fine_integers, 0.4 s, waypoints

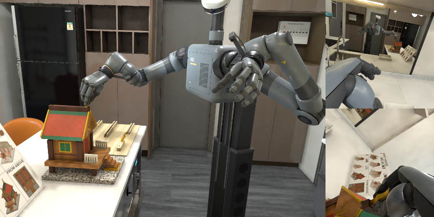R 629 -26 1226, 40 -8 -91, 70 67 25, 0, tips 16 40 122, 25 60 125, 6 44 121, -14 43 56. L 327 492 1363, 76 -3 -65, -15 -98 -13, 96, tips 17 13 122, 29 -106 123, 6 -107 125, -18 -107 121. Base. Camera 733 1045 1493, -37 -89 -27, -93 37 3
62857,-2646,122609,11309,24865,1310,0,1602,3997,12247,2464,5989,12538,560,4432,12109,-1358,4298,5600,32729,49159,136305,-27939,2919,-12802,9600,1684,1262,12196,2905,-10595,12350,560,-10687,12460,-1799,-10704,12098,0,0,0

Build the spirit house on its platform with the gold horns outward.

63094,-2744,121629,11350,24972,1133,0,2197,7290,10548,2263,3780,11635,560,3482,11491,-1347,4302,5592,33023,49204,136218,-27958,2919,-12772,9600,1683,1261,12197,2905,-10594,12350,560,-10686,12460,-1799,-10705,12098,1,-3,2
